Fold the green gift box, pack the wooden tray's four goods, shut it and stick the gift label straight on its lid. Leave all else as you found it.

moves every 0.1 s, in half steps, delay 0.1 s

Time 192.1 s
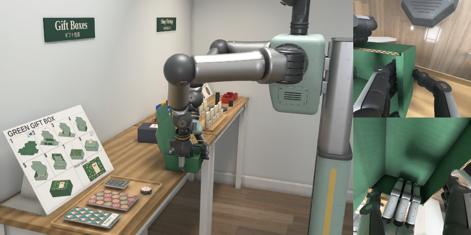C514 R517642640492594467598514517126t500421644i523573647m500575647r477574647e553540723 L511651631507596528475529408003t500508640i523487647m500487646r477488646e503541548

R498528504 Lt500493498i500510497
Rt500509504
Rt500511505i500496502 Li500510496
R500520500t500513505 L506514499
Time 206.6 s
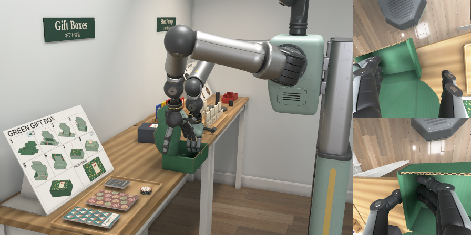C514 R528649678510596526466528410014t500484643i523517646m500517645r477516645e548536712 L504625632508598515432517428126t500576645i523426647m500426647r477426647e504519555

R505500509471498511500t500516493i500490497m500489496r500488496
R505498509471500511500t500513495i500490497m500489496r500489496
R505498507471500511500r500488496
R504498504475500510500m500488496
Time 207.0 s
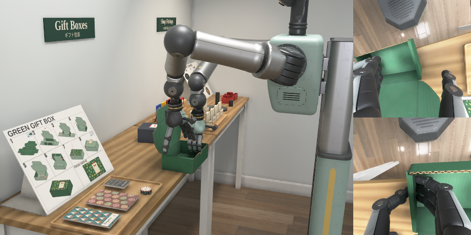C514 R528649680502600506464507407004t500491641i523514646m500514645r477513644e557536728 L504625632508598515432517428126t500576645i523426647m500426647r477426647e504519555

R502498504483500507500i500489496r500487495
hold
Rt500512495i500488496m500487495r500487494
hold
